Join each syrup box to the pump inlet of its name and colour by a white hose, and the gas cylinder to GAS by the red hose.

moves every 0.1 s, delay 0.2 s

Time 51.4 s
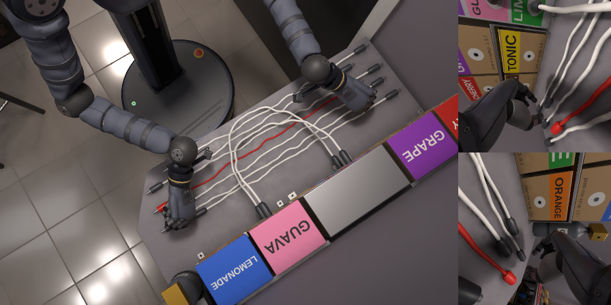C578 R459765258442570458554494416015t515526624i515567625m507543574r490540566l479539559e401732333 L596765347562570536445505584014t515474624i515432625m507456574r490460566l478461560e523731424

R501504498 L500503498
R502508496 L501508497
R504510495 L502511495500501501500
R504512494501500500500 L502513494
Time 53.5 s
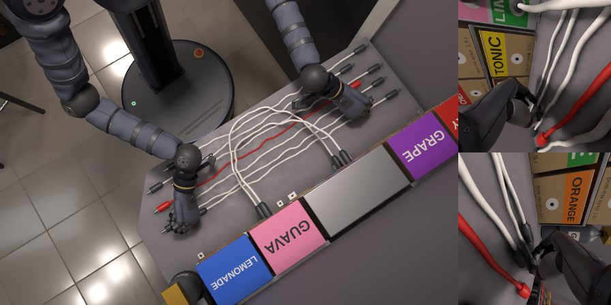C578 R461774256442571459554495416006t513532625i515562626m507544574r490540566l479539559e405732333 L597775344561571535446505584006t513469625i515439626m507456575r490460566l478461560e526730421

Rt505527489i505474488 Lt505474490i505525489m500500497l501499497
R499501502m500500497r500500497l501500497 L499501501t505474490i505525489m500500497r500500497
R497491506501499500500m500500497r500500497l501501498 L496491504m500500497r500500497l501500498
R495478512m500500497l501501498 L493479507m500500497l500500498
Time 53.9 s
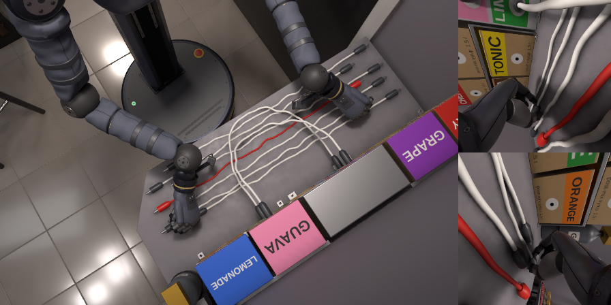C578 R461775255443571458554494416003t513534624i515560626m507544572r490540563l479539557e404732333 L597775344562571535446505584004t513467624i516441625m507456571r490460563l479460557e526730422

R491465519500499500500t503518494i503480493m500500497r500500497l500500498e482500504 L490466512500501500500t503481494i503518493m500500497r500500497l500500498
R485459526500499501500t503515495i503483494m500500497l500500498e477499506 L488459517t503488496i502512496m500500497l500500498
R481462532500498501500t503517494i503481493m500500497r500501497l500500498e474499510 L487457520501502500500t503487496i502513496m500500497r500499497l500499498
R479469537500497502500t504520493i504478491m500500497l500501498 L486459521t503484495i503516495m500500497r500499497l500499498
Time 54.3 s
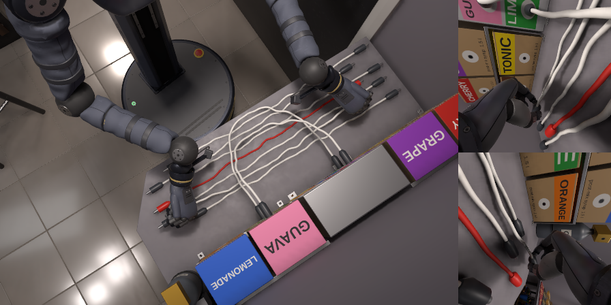C578 R458764262443571458555495417003t513534624i515560626m507544568r490540560l479540554e397732335 L594764348562571534447505585004t513467624i516441625m507456568r490460560l479460555e525731429

R477478541501496502500t504523492i505476490m500500497r500501498l500501498 L483464525501502499500t503481494i503518493m500500497l500499498
R475484545501496502500t503525490i505474488m500500497r500501498 L480471531502503499500t503479492i504521491r500499498l500499498
R476488548500496503500m500501498l500501499 L476479536502503500500t503476491i504523490m500499498
R481488547500495503500r499501499 L473486538502503500500t503474490i504525489r500499499e494496540
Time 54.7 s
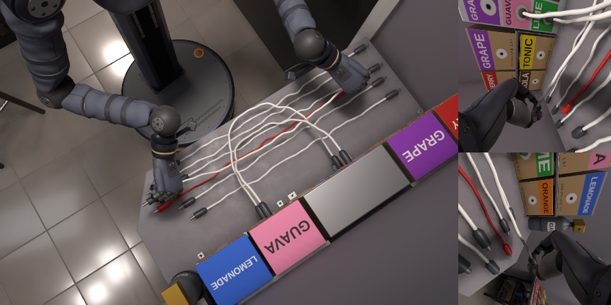C578 R449752278445570455560497420003t514534624i515560626m507544564r490541557l479541552e383732343 L587748357563570533450504587005t514467624i516441626m507456564r490459557l478459552e525731440

R499488542501490505500t504525490r499502499 L472489538502504499500t504474490r500498499
R518488535502486507500e504502502 L474489534503506499500
R532488526502484507500e519507495 L485487517505510500500
R539489519502483507500e528509493 L497485499506513499500
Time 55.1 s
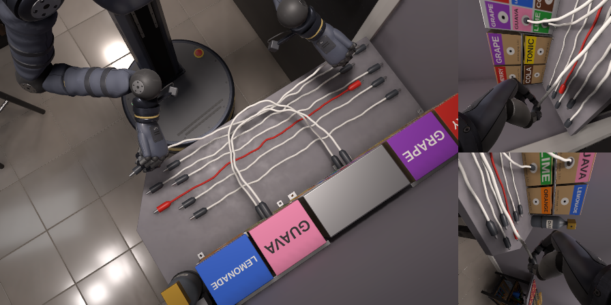C578 R445746297447567449570501428004t513534624i516560626m507545563r490543556l478542551e377730349 L575741373566569531456503590004t513467624i516441626m507455562r490457556l478458551e522728458

R542490516502483507500t504522492i504478491e533509492 L507484484507515499500
R542489515502483507500t503515496i503485495m500500499 L512484475507515499500t504481494i503518493
R541489515502483507500t502511497i500488496 L514484472506515499500t504484495i502515494
R540489516502483507500t504511497i497487495 L513484472506516499500t504481494i502518493
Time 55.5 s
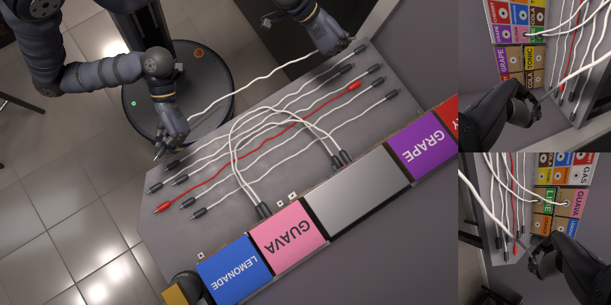C578 R462741306454563438585511448003t513534624i520560626m507545563r490543556l478542551e391734346 L574734371572565523475494597005t513467624i516441626m507455562r490457556l478458551e531724458

R539491515502483507500i499487495 L513485473506516499500t504478493i502520492
R538494512502483506500 L514486474506516499500t504476491i504522490
R536499508502483506500t503513496i502488496 L512491475506515499500t505474490i505525489
R534504504502483506500t503516495i503485495m499500501 L511496477505515498500
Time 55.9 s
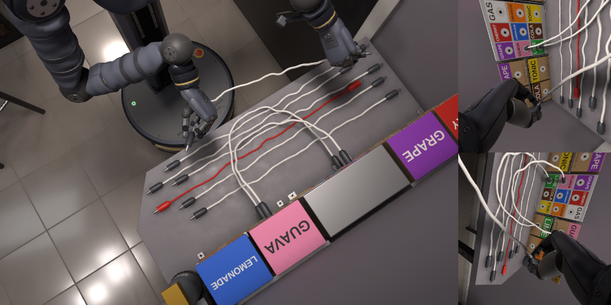C578 R480737312464560429593522472005t514533625i516560626m507545562r490543556l478542551e406735343 L580727359578562511498485599005t513467624i516441625m507455562r490457556l478458551e543719450

R532508501502482506500t503518494i503483494 L508503479505516499500
R531511498502482507500t503520493i503480493 L506509482506516499500
R531512497502483507500t503523492i503478491 L505515485506516499500
R531512497502483506500t503525490i504476489 L504519486506515499500
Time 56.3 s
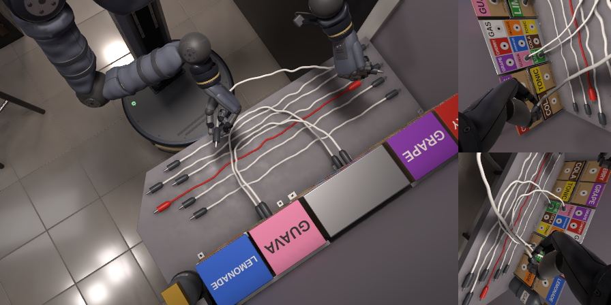C578 R495739314478559422595532497004t514533624i516560626m506545563r490543556l478542551e414734338 L585727349580560498520476595004t513467624i516441625m507455562r490457556l478458551e550714446

R531512497502483506500t503526489i504475488 L503521486506515498500
R531512496502483506500i505475489 L503522486506516498500t505477491i504521491
R531513496502483506500t504526490 L503522487506516499500t505475490i504523490
R532514494502483506500 L503523487506515499500t506474490i505525489
